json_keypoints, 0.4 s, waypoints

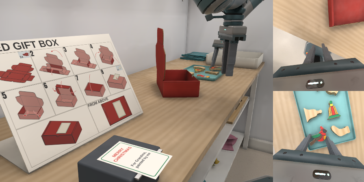R 442 -520 27, 14 25 -96, 87 -49 0, 66. L 350 102 127, 0 0 -100, 44 -90 0, 30. Base. Camera 299 1039 315, 39 -87 -29, -91 -41 0
{"right": {"points": [424.6, -550.2, 141.7, 404.3, -498.7, 26.9, 479.1, -540.8, 26.9]}, "left": {"points": [349.0, 102.3, 246.9, 360.5, 79.6, 126.9, 338.5, 124.6, 126.8]}, "base": [0.0, 0.0, 0.000]}

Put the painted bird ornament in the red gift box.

{"right": {"points": [446.8, -511.7, 233.8, 434.1, -464.4, 119.0, 493.7, -498.1, 118.9]}, "left": {"points": [348.4, 102.5, 247.4, 359.8, 80.0, 127.4, 337.8, 124.9, 127.4]}, "base": [0.0, -0.1, 0.000]}
